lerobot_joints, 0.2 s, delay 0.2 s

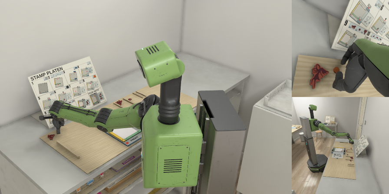R joints 41 41 41 -66 54, 529 -647 19, -3 0 -100, 21 -98 0, 11, tips 18 28 106, 18 66 108, 6 44 74, -10 40 66. Torso joints 676. Base. Camera 202 874 1067, -8 -87 -49, -100 8 2
{"j1.pos": 40.6, "j2.pos": 41.1, "j3.pos": 40.5, "j4.pos": -66.5, "j5.pos": 53.7, "grip.pos": 12, "thumb_x.pos": 17.8, "thumb_y.pos": 28.3, "thumb_z.pos": 106.1, "index_x.pos": 17.6, "index_y.pos": 65.8, "index_z.pos": 107.9, "middle_x.pos": 6.4, "middle_y.pos": 43.6, "middle_z.pos": 74.1, "ring_x.pos": -9.9, "ring_y.pos": 40.4, "ring_z.pos": 65.8, "t1.pos": 675.8, "forward.pos": 0.0, "left.pos": 0.0, "turn_left.pos": 0.0}

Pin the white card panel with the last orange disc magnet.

{"j1.pos": 41.1, "j2.pos": 40.6, "j3.pos": 37.2, "j4.pos": -63.1, "j5.pos": 54.0, "grip.pos": 12, "thumb_x.pos": 17.8, "thumb_y.pos": 28.2, "thumb_z.pos": 106.1, "index_x.pos": 17.6, "index_y.pos": 65.8, "index_z.pos": 107.8, "middle_x.pos": 6.4, "middle_y.pos": 43.6, "middle_z.pos": 74.2, "ring_x.pos": -10.4, "ring_y.pos": 40.2, "ring_z.pos": 65.3, "t1.pos": 675.8, "forward.pos": 0.0, "left.pos": 0.0, "turn_left.pos": 0.0}
